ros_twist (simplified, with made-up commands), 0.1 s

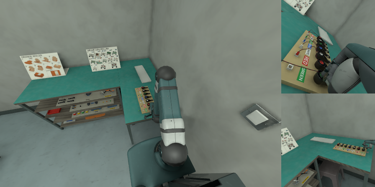R 477 -67 40, 38 -2 -92, 89 -27 37, 0, tips 21 44 81, 17 48 124, 7 44 74. Base. Head -14 49. Camera 11 154 837, 64 -16 -75, -25 -97 0

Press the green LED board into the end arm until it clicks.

twist: {linear: {x: 0.000, y: 0.000, z: 0.000}, angular: {x: 0.00, y: 0.00, z: 0.00}}
gripper: {position: 0.000}
thumb: {thumb_x: 0.000, thumb_y: 0.000, thumb_z: 0.000}
index: {index_x: 0.000, index_y: 0.000, index_z: 0.000}
middle: {middle_x: 0.000, middle_y: 0.000, middle_z: 0.000}
cmd_vel: {linear: {x: 0.000, y: 0.000}, angular: {z: 0.00}}
head: {pan: 0.00, tilt: 0.00}
